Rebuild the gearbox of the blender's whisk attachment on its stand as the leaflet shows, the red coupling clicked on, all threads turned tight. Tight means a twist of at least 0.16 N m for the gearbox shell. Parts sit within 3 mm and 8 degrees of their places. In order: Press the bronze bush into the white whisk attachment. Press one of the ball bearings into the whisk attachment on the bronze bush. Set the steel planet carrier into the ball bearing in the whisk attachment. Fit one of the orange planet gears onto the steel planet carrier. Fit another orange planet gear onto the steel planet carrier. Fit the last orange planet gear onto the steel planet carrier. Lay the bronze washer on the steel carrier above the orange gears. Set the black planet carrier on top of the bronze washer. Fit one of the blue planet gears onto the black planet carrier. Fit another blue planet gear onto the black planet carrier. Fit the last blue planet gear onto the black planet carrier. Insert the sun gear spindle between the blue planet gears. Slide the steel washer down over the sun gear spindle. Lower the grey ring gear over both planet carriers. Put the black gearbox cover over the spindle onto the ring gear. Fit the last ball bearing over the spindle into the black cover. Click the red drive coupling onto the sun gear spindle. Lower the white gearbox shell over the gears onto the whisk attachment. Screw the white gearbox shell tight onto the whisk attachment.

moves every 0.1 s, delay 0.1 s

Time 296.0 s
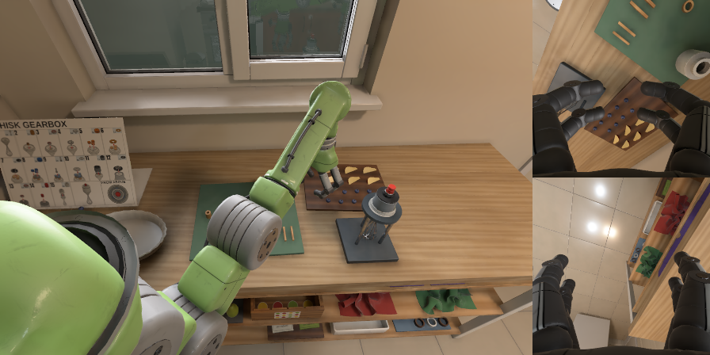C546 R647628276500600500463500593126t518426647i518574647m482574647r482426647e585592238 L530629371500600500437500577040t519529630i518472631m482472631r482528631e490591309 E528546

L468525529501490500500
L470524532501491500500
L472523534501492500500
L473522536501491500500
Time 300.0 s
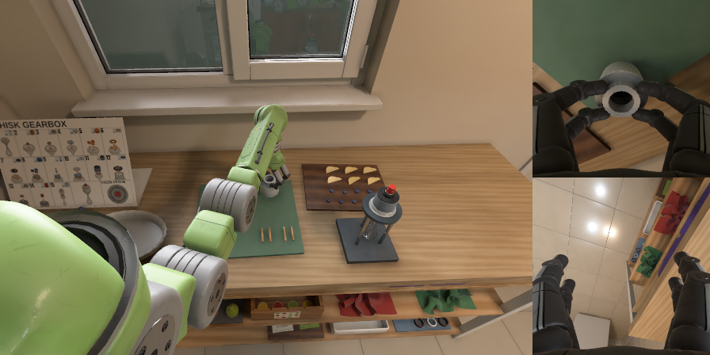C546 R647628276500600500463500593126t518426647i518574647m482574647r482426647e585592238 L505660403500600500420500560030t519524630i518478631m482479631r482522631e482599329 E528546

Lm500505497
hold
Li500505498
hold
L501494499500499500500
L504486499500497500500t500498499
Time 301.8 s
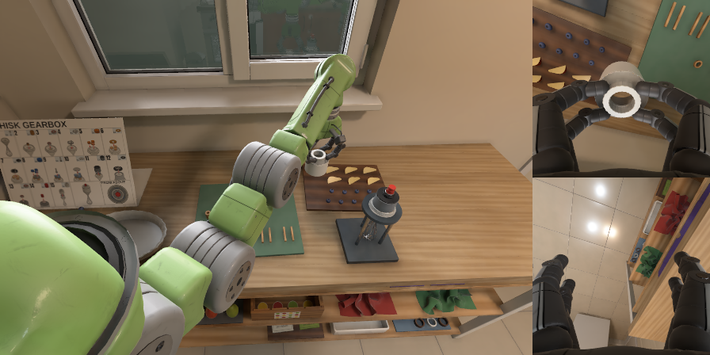C546 R646628276500600500463500593126t518426647i518574647m482574647r482426647e584592238 L544620391500600501408500460028t519523630i518479630m482480631r482522631e504572326 E528546

L530466476499472500500e519482494
Re501501501 L530468474500472500500e518480491
L530470471500472500500
L529473468500472500500e517482487
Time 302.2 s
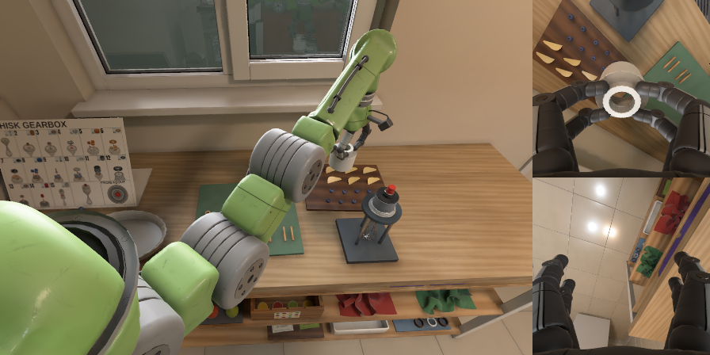C546 R646629276500600500463500593126t518426647i518574647m482574647r482426647e584593238 L557607382500600500429500429028t519523630i518479630m482480631r482522631e510566323 E528546

L528478465500472499500e516491486
L527483462500472499500e515494483
L524490461500476500500e513496481
L519498464499485500500e510500482
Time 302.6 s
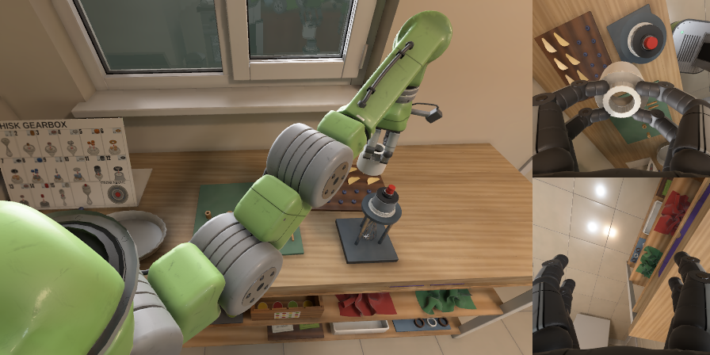C546 R646629276500600500463500593126t518426647i518574647m482574647r482426647e584593238 L572597365500600501469501405028t519523630i518479630m482480631r482522631e518559313 E528546

L514502470499493500500e507504486
L508503479t500497499i500507497m500506497r500492496e505506491
L503502488t500498499i500505498m500505498r500493497
L500501495
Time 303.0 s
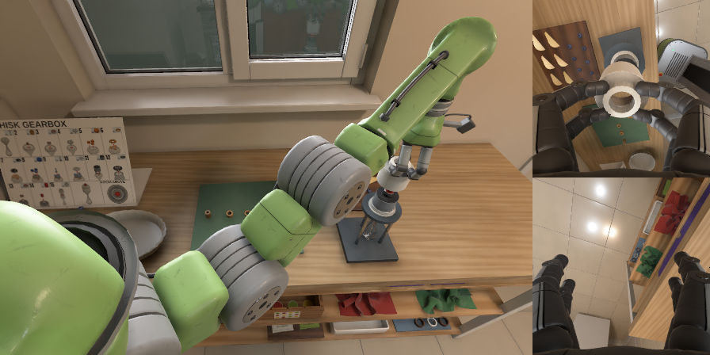C546 R646628276500600500463500593126t518426647i518574647m482574647r482426647e584592238 L578597354500600500478500402028t519523630i518479630m482480631r482522631e520560309 E528546

hold
hold
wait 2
L497499499
hold
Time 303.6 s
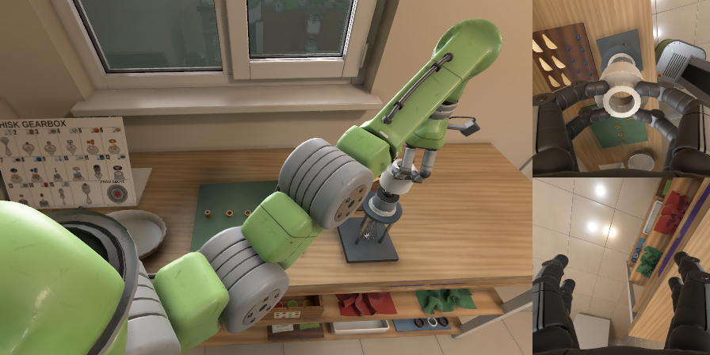C546 R646628276500600500463500593126t518426647i518574647m482574647r482426647e584592238 L578597353499600500478500402028t519523630i518479630m482480631r482522631e520560308 E528546

hold
hold
L497507499
L497514499
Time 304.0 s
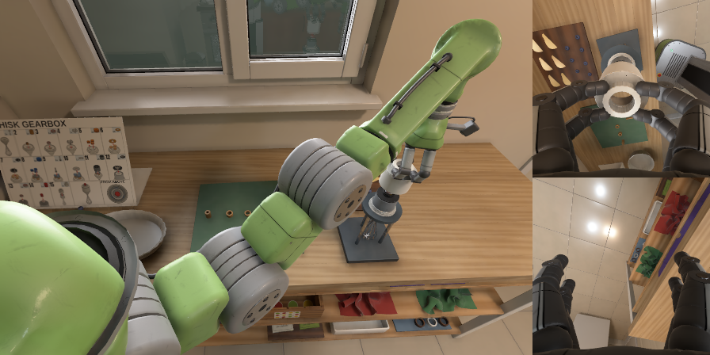C546 R646628276500600500463500593126t518426647i518574647m482574647r482426647e584592238 L578599353500600500478500402028t519523630i518479630m482480631r482522631e520561308 E528546

L497517499
L498515499
L498516499
L498516499
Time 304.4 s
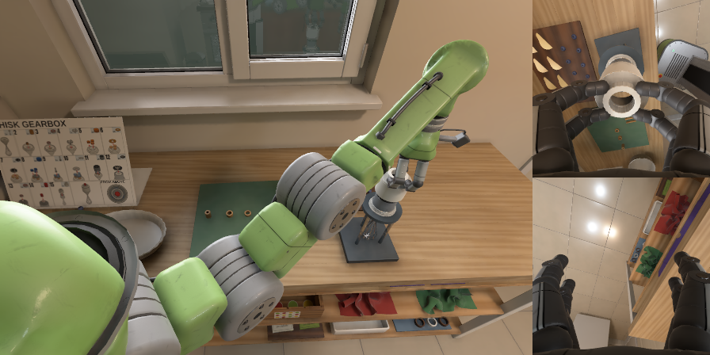C546 R646628276500600500463500593126t518426647i518574647m482574647r482426647e584592238 L577606353499600500478500402028t519523630i518479630m482480631r482522631e519568308 E528546

L498516499
L498516499
L498516499
L498515499
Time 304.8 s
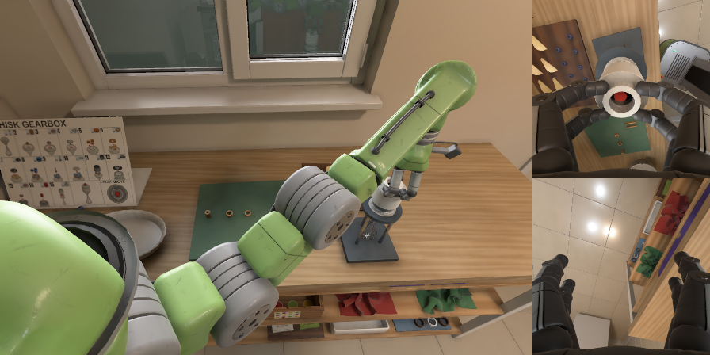C546 R646628276500600500463500593126t518426647i518574647m482574647r482426647e584592238 L577614353499600500478500402028t519523630i518479630m482480631r482522631e519574308 E528546

L498510499
L498505499
Li500506498
Li500507497r500492496
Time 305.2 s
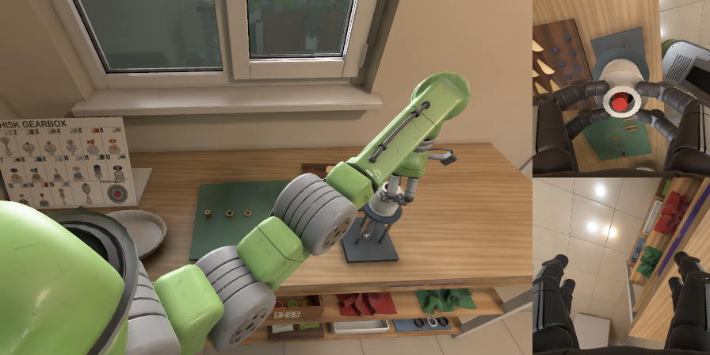C546 R646628276500600500463500593126t518426647i518574647m482574647r482426647e585592238 L577616353500600500478500402028t519523630i518479630m482480630r482522631e519577308 E528546

Lt500497499i500508497m500507497r500491496
hold
hold
Lt500496499
L498501499500502500500
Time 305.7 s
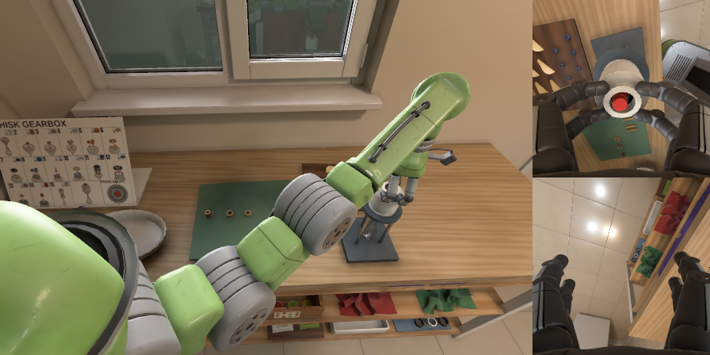C546 R646628276500600500463500593126t518426647i518574647m482574647r482426647e585592238 L577616353500600500478500402028t519523630i518479630m482480630r482522631e519577308 E528546

L498501500500513500500
L498501500500527500500e501500501
L498502499500540500500
L499502499500550500500e502502501
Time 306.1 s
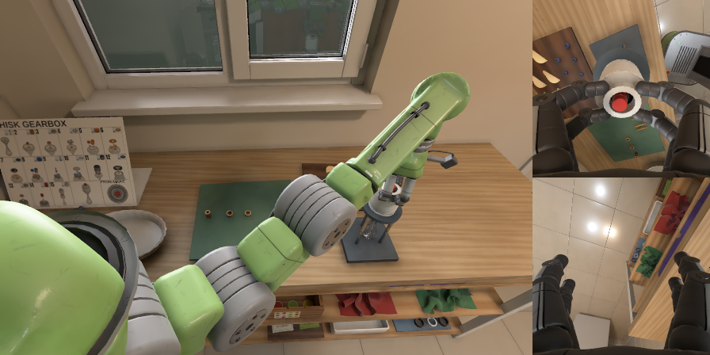C546 R646628276500600500463500593126t518426647i518574647m482574647r482426647e585592238 L577617353500600501452501412028t519523630i518479630m482480630r482522631e519578308 E528546

L499502499499554501500e502500501
L498502499499554501500e502500501
L498502499500554500500e501501500
L498502498500554500500e501500500
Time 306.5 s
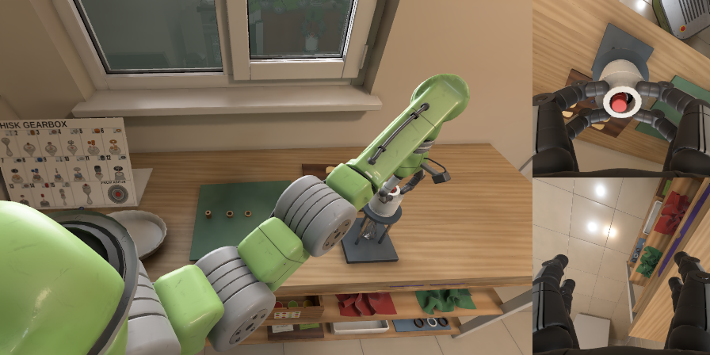C546 R646628276500600500463500593126t518426647i518574647m482574647r482426647e585592238 L578617353500600500404500473028t519523630i518479630m482480630r482522631e519578308 E528546

L498502498500554501500e502501500
L498502498500554501500e502500501
L499502499499555500500
L499503499499555500500
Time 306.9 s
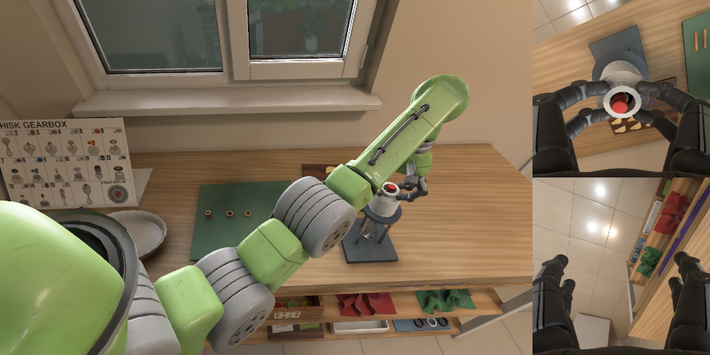C546 R647628276500600500463500593126t518426647i518574647m482574647r482426647e585593238 L578617353500600501414500551028t519523630i518479630m482480630r482522630e519578308 E528546

L498503499500554500500
L498503499500554501500
L498503498500554501500
L498503498499554501500
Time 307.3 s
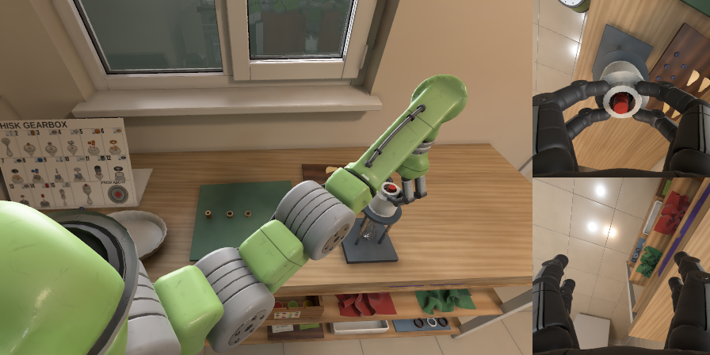C546 R647629276500600500463500593126t518426647i518574647m482574647r482426647e585593238 L578617353500600501479499598028t519523630i518479630m482480630r482522630e520582308 E528546

L498503499499554501500
L497503499500555500500
L497503499500555500500
L498503499500554501500t500496498m500506499
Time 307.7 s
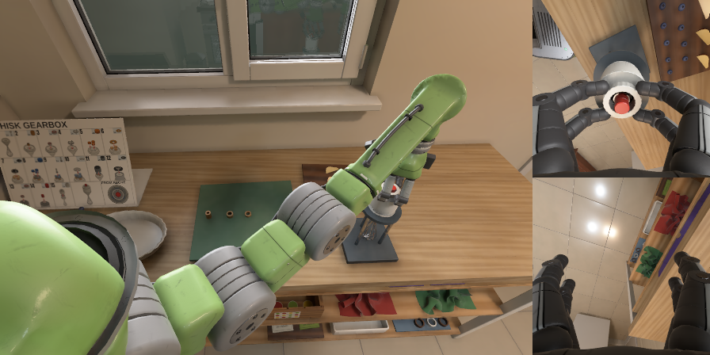C546 R646629276500600500463500593126t518426647i518574647m482574647r482426647e585593238 L577617353501600500557499582028t519523630i518479630m482480630r482522630e520583309 E528546

L498503499500554501500
L497503499500555500500
L497504499500554500500
L497504499500550501500
